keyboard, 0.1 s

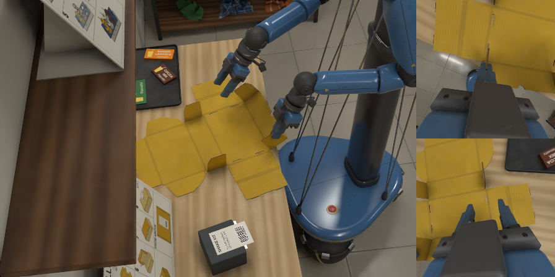R -69 1465 1392, -56 80 -21, -34 0 94, 55. L 106 1501 1200, -41 90 -15, -34 0 94, 2. Base. Camera 1580, -6 78 62, 100 8 0

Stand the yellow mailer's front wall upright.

L> a5 s2 i1 l4
